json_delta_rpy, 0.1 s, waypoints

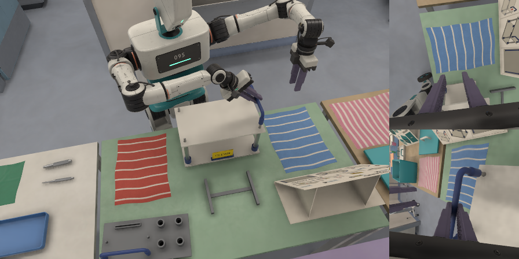R 417 236 281, 17 69 -71, -17 -69 -71, 13. L 440 404 310, 6 -1 -100, 97 -24 7, 38. Base. Camera 1022 -284 1142, -55 20 -81, 41 91 -5

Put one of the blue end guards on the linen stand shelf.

{"right": {"position": {"x": 0.0, "y": 0.0, "z": -8.0}, "grip": 0.00}, "left": {"position": {"x": 0.5, "y": -1.0, "z": 0.1}, "rotation": {"roll": 0.2, "pitch": -0.1, "yaw": -0.5}}}
